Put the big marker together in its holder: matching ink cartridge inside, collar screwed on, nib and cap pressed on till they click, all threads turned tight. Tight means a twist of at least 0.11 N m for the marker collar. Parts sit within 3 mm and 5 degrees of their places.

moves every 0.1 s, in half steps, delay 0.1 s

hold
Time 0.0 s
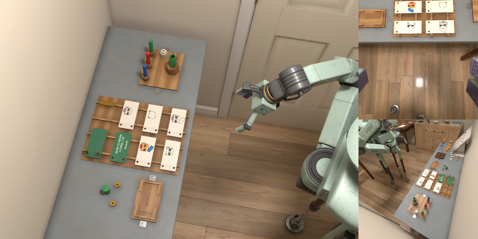C564 R551816407451587504516505599120e649812440

Re492506506
Re479516517
hold
Re490508507
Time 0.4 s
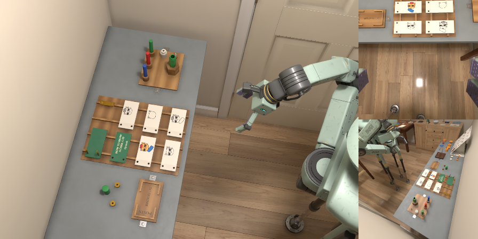C564 R551816407451587504516505599120e646814442

hold
hold
hold
hold
B505495500
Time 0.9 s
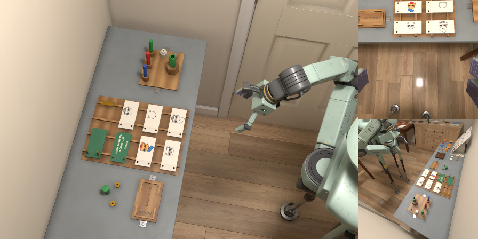C564 R551816407451587504516505599120e646815442

B515487500
B527478500
B535471500
B538468500
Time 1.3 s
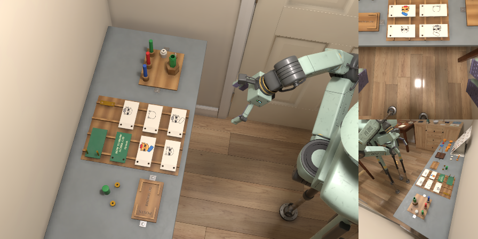C564 R545817422451587504516505599120e641815454

B539467500
B535470500
B527477500
B516487500
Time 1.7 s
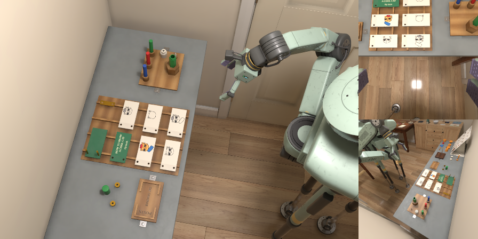C564 R539817439451587504516505599120e633815473

hold
hold
hold
hold
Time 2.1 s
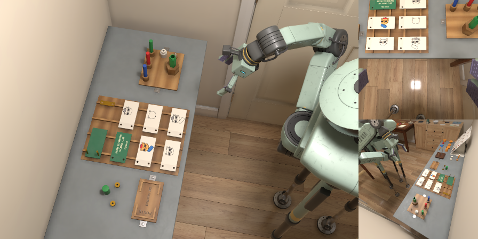C564 R539816439451587504516505599120e633815474

hold
hold
R489506514500502500460
R475516530499506498460
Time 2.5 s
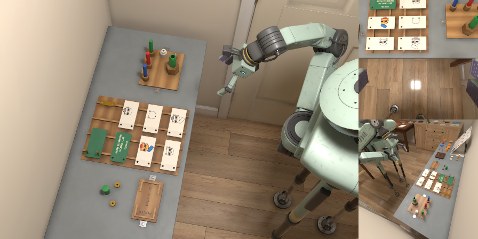C564 R537817441451587504518505598118e633815474

R460526546499510498460
R448532561501514497460
R442536568501516497460
R439538572502516499460
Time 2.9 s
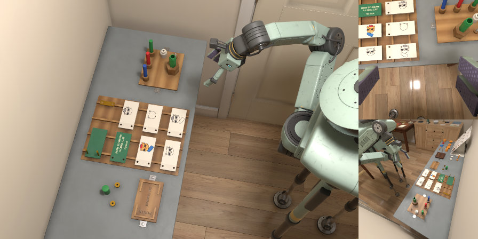C564 R527824453454588508527505596090e628815476

R439538572502516499460
R438538573501516497460
R439536572501516497461
R438538575502518499500
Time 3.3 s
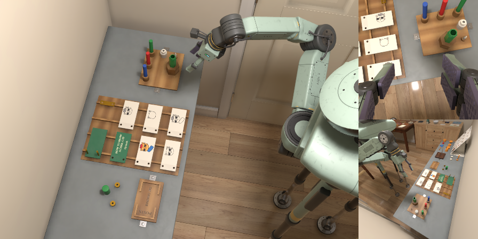C564 R513832468457589513537504593053e620815478

R438538575502518499500
R439536572502516499500
R439536572504516498500
R438538573502518499500
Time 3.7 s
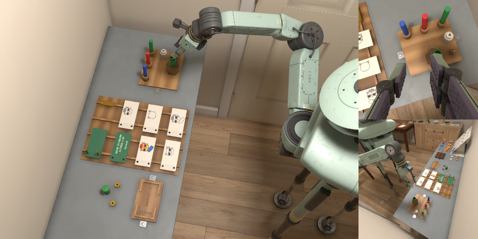C564 R500841485461590519549503587032e609816480

R438538573501518497500
R438538573501516497500
R438536573502516499500
R439536572502516499500
